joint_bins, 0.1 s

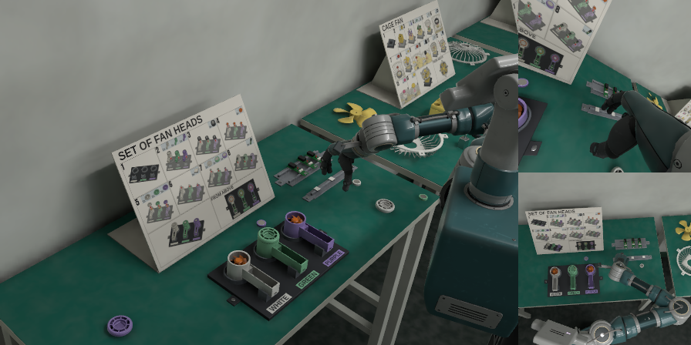R joints 100 102 -112 134 42 -73 80, 379 -406 108, 0 -1 -100, 78 -63 1, 66, tips 15 6 124, 24 87 126, 6 87 126, -10 40 66, -21 39 59. Torso joints 666. Base. Camera 150 927 1035, 26 -78 -57, -93 -36 7

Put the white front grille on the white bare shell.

128 146 125 128 126 141 112 176 128 128 128 128 128 128 128 128 128 128 128 128 128 128 128 129 128 128 128
